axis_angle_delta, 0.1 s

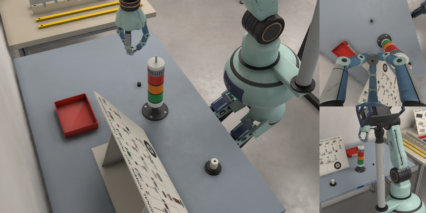R 480 -12 1044, -1 1 -100, -44 90 1, 22, tips 0 -19 146, 17 9 146, -16 10 146. Base. Camera 769 804 1712, -29 -61 -74, -91 41 2

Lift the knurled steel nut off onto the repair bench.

position: 1.1 -1.5 -5.1; rotation: -0.71 -0.58 -0.40 0.5; gripper: 0.7; thumb: 0.0 1.5 -0.7; index: -1.9 -1.1 -1.1; middle: 1.7 -1.0 -1.0
base: 0.0 0.0 0.0
